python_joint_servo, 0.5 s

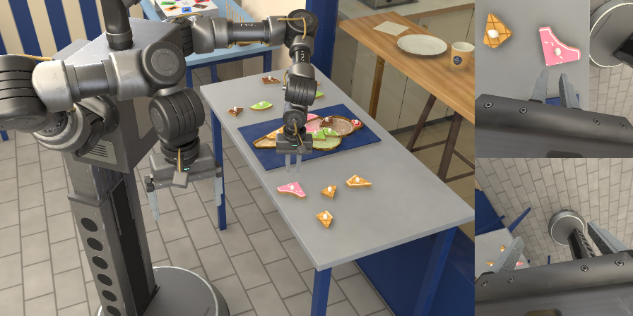R joints 158 45 -137 117 -79 42 -163, 410 -380 1285, 0 0 -100, -77 -64 0, 110. L joints 90 34 -113 113 -69 -9 -84, 454 238 925, 0 1 -100, -95 -31 0, 20. Torso joints 825. Base. Camera 778 -1008 1945, -30 73 -61, 93 36 -3
right.servo_j([2.752, 0.782, -2.386, 2.037, -1.384, 0.724, -2.846])
right.gripper.move(0.110)
left.servo_j([1.577, 0.587, -1.979, 1.970, -1.198, -0.152, -1.470])
left.gripper.move(0.020)
torso.move(0.825)
base.move(0.000, 0.000, 0.000)

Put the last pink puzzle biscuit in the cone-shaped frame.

left.servo_j([1.567, 0.560, -1.968, 1.956, -1.196, -0.154, -1.430])
